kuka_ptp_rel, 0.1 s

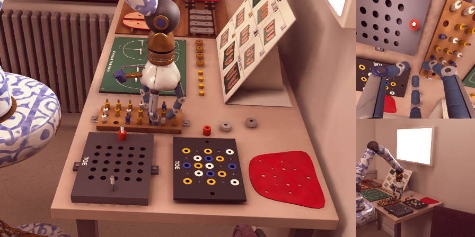R joints -3 24 -3 111 2 45 -76, 484 2 79, -1 0 -100, 26 97 0, 32, tips 0 -24 146, 21 12 147, -21 12 147. Torso joints 531. Base. Camera 513 -882 702, 1 81 -58, 100 1 4

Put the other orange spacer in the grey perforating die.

PTP_REL {A1 -0.39, A2 2.56, A3 -0.02, A4 -4.33, A5 0.69, A6 1.63, A7 2.22}
GRIP(31.7)
